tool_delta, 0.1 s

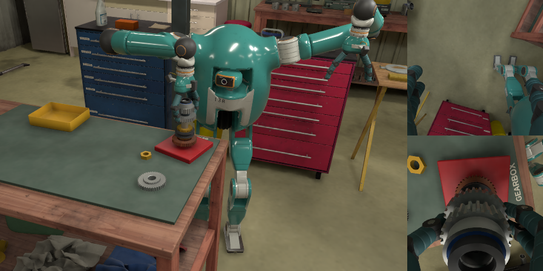R -44 548 1158, 1 100 -1, 56 0 83, 63, tips 0 -41 145, 12 40 147, -12 40 147. L 545 420 1268, 0 100 1, -100 0 0, 126, tips 0 75 145, 12 -74 147, -12 -74 147. Base. Camera 698, 2 48 88, 100 -4 0

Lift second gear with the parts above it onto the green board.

R500500490500500500485t500538487i500468492m500467492 L500500500 B500500500
